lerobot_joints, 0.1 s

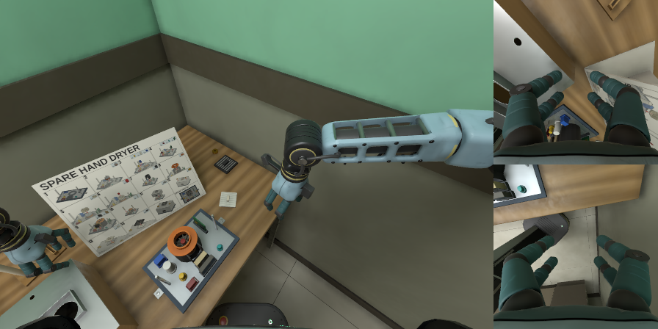R joints 100 38 -109 119 -89 75 -55, 383 -99 1071, 0 0 -100, 70 -71 0, 58, tips 18 -38 130, 19 37 131, -19 37 131, -19 -37 131. L joints 64 107 -99 108 -93 56 16, 273 523 960, 0 -1 -100, 97 24 -1, 38, tips 18 28 131, 19 -27 131, -19 -27 131, -19 27 131. Torso joints 847. Base. Camera 129 2 1542, 63 0 -77, 1 -100 0
{"right_j1.pos": 100.1, "right_j2.pos": 38.1, "right_j3.pos": -108.6, "right_j4.pos": 119.1, "right_j5.pos": -89.1, "right_j6.pos": 75.5, "right_j7.pos": -55.0, "right_grip.pos": 52, "right_thumb_x.pos": 18.2, "right_thumb_y.pos": -37.6, "right_thumb_z.pos": 130.5, "right_index_x.pos": 18.6, "right_index_y.pos": 36.9, "right_index_z.pos": 130.7, "right_middle_x.pos": -18.6, "right_middle_y.pos": 37.1, "right_middle_z.pos": 130.6, "right_ring_x.pos": -18.6, "right_ring_y.pos": -37.2, "right_ring_z.pos": 130.7, "left_j1.pos": 64.0, "left_j2.pos": 106.7, "left_j3.pos": -98.8, "left_j4.pos": 108.4, "left_j5.pos": -93.0, "left_j6.pos": 55.8, "left_j7.pos": 15.9, "left_grip.pos": 34, "left_thumb_x.pos": 18.2, "left_thumb_y.pos": 27.5, "left_thumb_z.pos": 131.3, "left_index_x.pos": 18.6, "left_index_y.pos": -26.9, "left_index_z.pos": 130.9, "left_middle_x.pos": -18.6, "left_middle_y.pos": -27.0, "left_middle_z.pos": 131.3, "left_ring_x.pos": -18.6, "left_ring_y.pos": 27.1, "left_ring_z.pos": 131.1, "t1.pos": 847.4, "forward.pos": 0.0, "left.pos": 0.0, "turn_left.pos": 0.0}

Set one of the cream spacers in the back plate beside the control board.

{"right_j1.pos": 100.1, "right_j2.pos": 38.1, "right_j3.pos": -108.6, "right_j4.pos": 119.1, "right_j5.pos": -89.1, "right_j6.pos": 75.5, "right_j7.pos": -55.0, "right_grip.pos": 53, "right_thumb_x.pos": 18.2, "right_thumb_y.pos": -37.6, "right_thumb_z.pos": 130.4, "right_index_x.pos": 18.6, "right_index_y.pos": 37.7, "right_index_z.pos": 130.6, "right_middle_x.pos": -18.6, "right_middle_y.pos": 38.0, "right_middle_z.pos": 130.6, "right_ring_x.pos": -18.6, "right_ring_y.pos": -38.2, "right_ring_z.pos": 130.8, "left_j1.pos": 64.4, "left_j2.pos": 103.1, "left_j3.pos": -98.2, "left_j4.pos": 90.5, "left_j5.pos": -83.4, "left_j6.pos": 57.1, "left_j7.pos": 10.6, "left_grip.pos": 35, "left_thumb_x.pos": 18.3, "left_thumb_y.pos": 27.8, "left_thumb_z.pos": 131.3, "left_index_x.pos": 18.6, "left_index_y.pos": -27.7, "left_index_z.pos": 131.5, "left_middle_x.pos": -18.6, "left_middle_y.pos": -27.4, "left_middle_z.pos": 131.3, "left_ring_x.pos": -18.6, "left_ring_y.pos": 27.5, "left_ring_z.pos": 131.4, "t1.pos": 847.4, "forward.pos": -0.1, "left.pos": 0.0, "turn_left.pos": 0.0}
